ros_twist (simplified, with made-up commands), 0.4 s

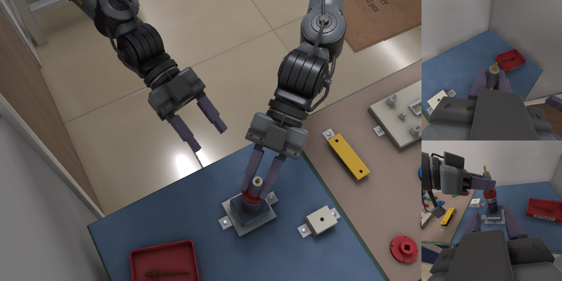R 392 -188 161, 94 18 -28, 19 -98 0, 50. L 521 -162 168, 52 -69 -51, -80 -60 0, 24. Camera 697 -345 914, -36 19 -91, 47 88 0

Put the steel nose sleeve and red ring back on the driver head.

right_twist: {linear: {x: 0.000, y: 0.000, z: 0.000}, angular: {x: 0.00, y: 0.00, z: 0.00}}
right_gripper: {position: 0.050}
left_twist: {linear: {x: 0.000, y: 0.000, z: 0.000}, angular: {x: 0.00, y: 0.00, z: 0.00}}
left_gripper: {position: 0.050}
